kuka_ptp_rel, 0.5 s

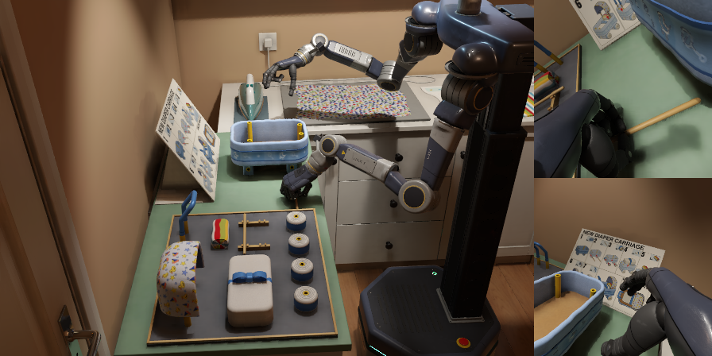R joints 75 49 -57 85 91 -62 -19, 548 -328 221, 27 55 -79, 91 13 40, 79, tips 15 0 125, 24 94 126, 6 94 125, -10 40 67, -22 39 60. L joints 27 28 -71 87 1 -68 55, 518 50 -4, 1 -11 -99, -100 -9 0, 0, tips 17 -36 106, 19 -53 108, 7 -44 64, -10 -42 57, -21 -41 52. Torso joints 618. Base. Camera 603 1476 973, 0 -85 -53, -100 2 -3

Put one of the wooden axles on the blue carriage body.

R: GRIP(79.8)
L: PTP_REL {A1 -0.47, A2 1.16, A3 1.11, A4 2.46, A5 1.21, A6 -3.10, A7 -0.66}
